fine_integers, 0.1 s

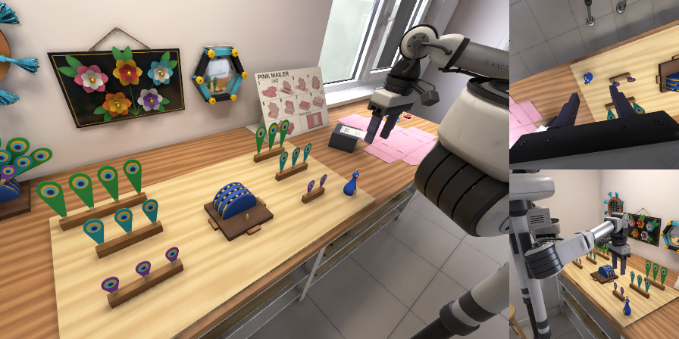R 472 -249 255, 0 0 -100, 12 99 0, 56. Base. Camera 235 367 527, 61 -52 -59, -60 -80 8
47240,-24892,25456,-1833,-31319,-39,5551,0,0,0

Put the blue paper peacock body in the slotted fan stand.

48370,-26421,20763,-2815,-31336,55,4411,-23,-8,0
